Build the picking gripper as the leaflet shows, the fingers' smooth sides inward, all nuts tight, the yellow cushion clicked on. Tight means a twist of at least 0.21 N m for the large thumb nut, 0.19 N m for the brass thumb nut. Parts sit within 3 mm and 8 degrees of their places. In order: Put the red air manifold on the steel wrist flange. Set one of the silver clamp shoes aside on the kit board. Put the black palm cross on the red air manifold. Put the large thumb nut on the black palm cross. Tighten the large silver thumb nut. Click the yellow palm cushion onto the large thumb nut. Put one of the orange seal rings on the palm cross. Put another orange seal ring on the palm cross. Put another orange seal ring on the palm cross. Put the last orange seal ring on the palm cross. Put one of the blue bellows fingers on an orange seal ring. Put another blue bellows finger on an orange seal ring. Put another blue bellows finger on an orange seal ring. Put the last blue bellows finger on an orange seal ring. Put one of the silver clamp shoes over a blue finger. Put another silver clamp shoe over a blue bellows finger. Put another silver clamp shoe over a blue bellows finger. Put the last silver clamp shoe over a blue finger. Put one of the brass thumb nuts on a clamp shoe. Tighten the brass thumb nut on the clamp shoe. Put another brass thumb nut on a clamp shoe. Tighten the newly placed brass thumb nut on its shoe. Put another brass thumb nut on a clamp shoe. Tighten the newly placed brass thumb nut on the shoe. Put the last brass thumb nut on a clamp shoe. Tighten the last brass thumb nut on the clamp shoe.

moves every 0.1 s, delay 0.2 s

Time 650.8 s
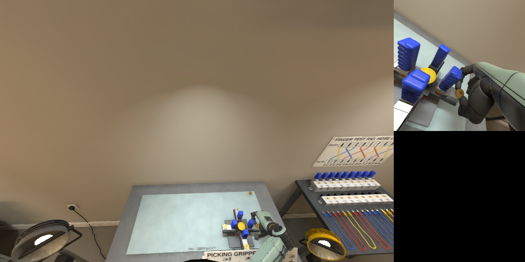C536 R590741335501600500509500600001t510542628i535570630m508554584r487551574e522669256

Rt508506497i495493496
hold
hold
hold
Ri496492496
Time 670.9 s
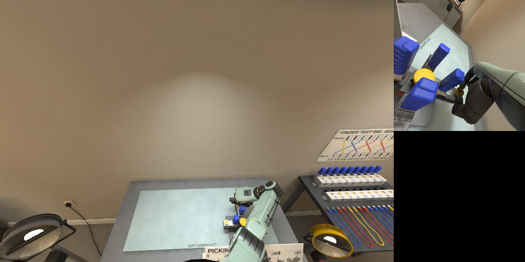C536 R565725360499599513403496525009t522538628i523580630m508554576r487552568e541652287

Rt500496500i500502500m500499503r500499502
Rt500496500i500499500m500499507r500498506
Rt500497500i500499500m500500507r500499506
R500500500499499500500t500498500m500500507r500499507
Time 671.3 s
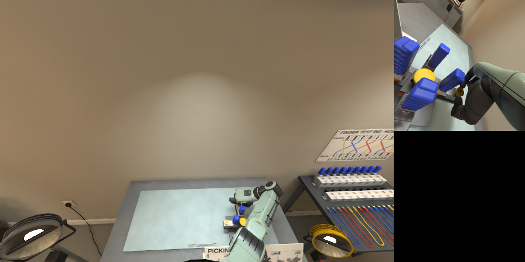C536 R565725360499599513403496525014t522534629i523582630m508553577r487551569e541652287

R500500500498497500500m500500507r500499506
R499500500496495500500r500498505
R499500500494493499500m500500503
R499500500494493499500
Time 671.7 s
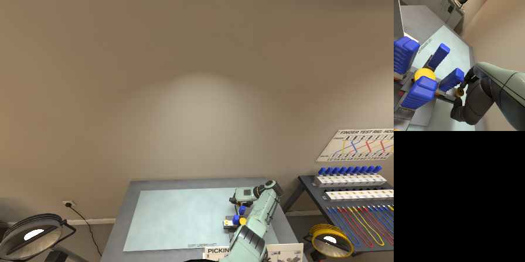C536 R565725360499599511402497522016t522532629i523581630m508553587r487549578e541650288

R498501500494494499500m500500501
R498500500495495500500
R500499500497496500500
hold
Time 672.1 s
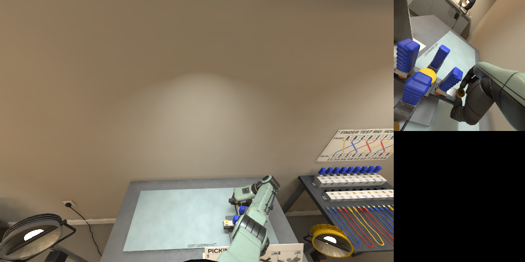C536 R565725359500600502401499512016t522532629i523581630m508553589r487548580e544645295

R500500499
hold
hold
hold
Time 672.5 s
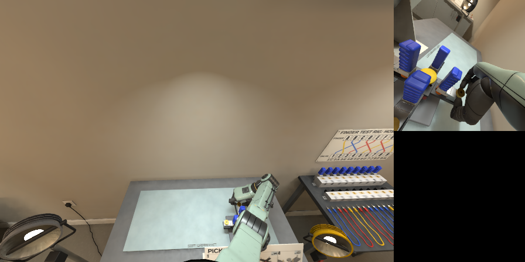C536 R565725359499600500400499510016t522532629i523581630m508553589r487548580e545642297

Rt500503500i500497500
Rt501505500i501495500
hold
Ri500495500
Rt500501500i500501500
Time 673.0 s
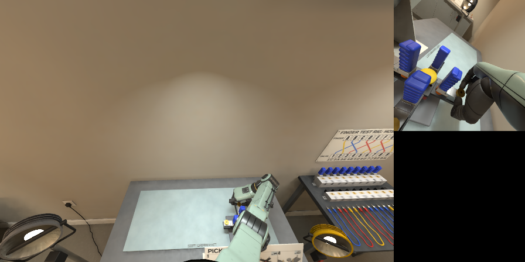C536 R565725359499600500400499510011t522535629i523578630m508553589r487548580e545643297

Rt500497500i500499500
R500500500t500499499i501498499m500500499r500500499
Rt500500499i500496499m500499496r500500496
Rt500502499
Ri500497499m500500496r500500496
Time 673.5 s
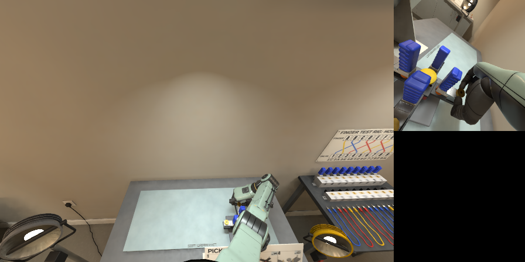C536 R565725359499600500400499510010t522535628i524577630m508553589r487548579e545643297

Rt500502500i501497499m500500496r500500497
Rm500500496r500501497
Rm500500497
Rm500501498r500501498
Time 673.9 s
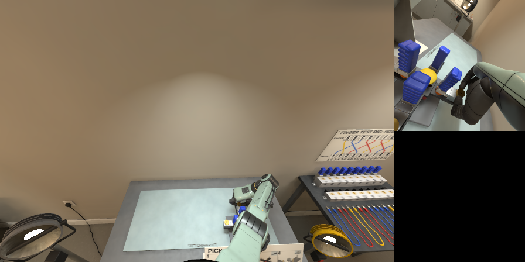C536 R565725359500600500400500510009t522536628i524576630m508552583r487548574e545643297

hold
Rr500501499
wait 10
Ri500500499m500500502r500500501
Rt500498500i500504500m500500503r500500503
Rt499497500i502504500m500500504
Rt494498500i506502500m500500503r500499503
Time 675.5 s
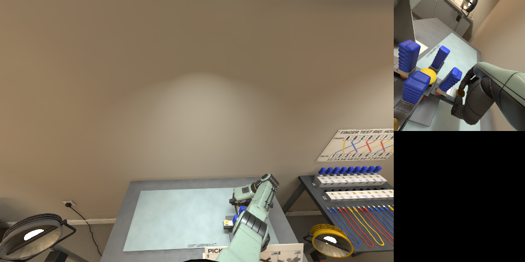C536 R565725359500600500400500510009t522537628i524576630m508553581r487550571e545643297

Rt489501500i511498500m500500503r500499503
Rt486504500i512495500
Rt490505500i508494500m500500502r500500502
Rt497505500i503495500
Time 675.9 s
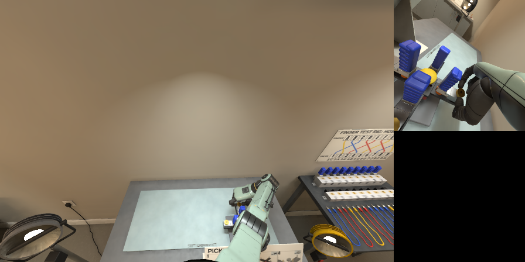C536 R565725359499600500400499510012t516535628i531579630m508553585r487549575e545643297

Rt503506499i498494499r500500501
Rt505506499i496494499m500501501r500500501
hold
Rt504502500i497498499
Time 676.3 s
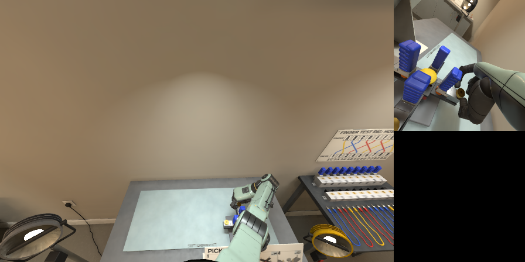C536 R565725359499600500400499510002t508541628i538572630m508553587r487549577e545643297

Rt505501499i496499498m500500501r500500501
Rt506500499i495500499
Rt507500499i494500499
Rt509501499i494499499
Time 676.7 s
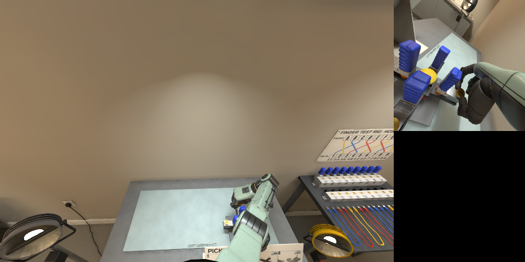C536 R565725359499600500400499510002t511542628i535571630m508554588r487549578e545642297

Rt509501499i494498499
Rt508502498i495498498
Rt506503498
Rt503498500i498501500
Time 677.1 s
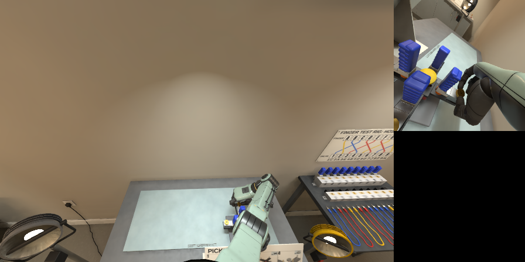C536 R565725359499600500400499510007t519538629i527575631m508554589r487549579e545643297

Rt502497500i499504500
Rt501497500i499505500
Rt496498500i503503500
Rt490500500i510499500
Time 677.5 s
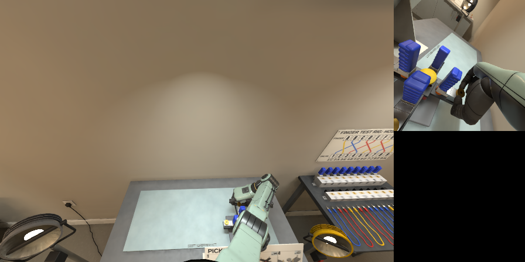C536 R565725359499600500400499510011t524536628i523577631m508554589r487549579e545643297

Rt485503500i514496500
Rt487505500i512494500m500500501
Rt493505500i505494500
Rt500506500i499494499
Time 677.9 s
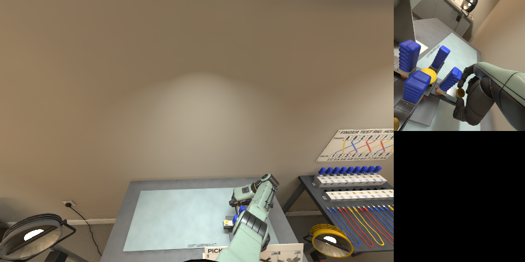C536 R565725359499600500400499510012t514535628i533579631m508554589r487549579e545643297

Rt504507499i496493498
Rt505505499
Ri497497499
Rt505501499i497499499
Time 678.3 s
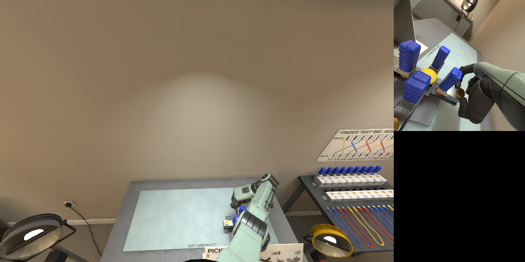C536 R565725359499600500400499510001t509542628i537571630m508554590r487549579e545643297

Rt506500499i496499499
Rt507500499i494500499
Rt508500499i494500499
Rt509501499i494499499
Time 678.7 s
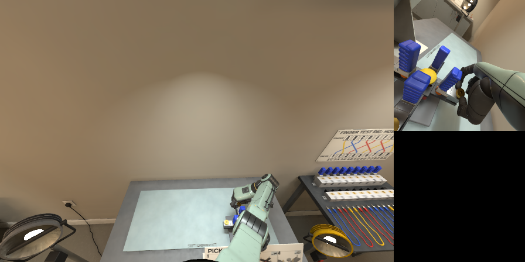C536 R565725359499600500400499510003t512541628i534572630m508554590r487549579e545642297

Rt508502499i494498499
Rt507503499
Rt504499500i498501500
Rt503498500i499503500
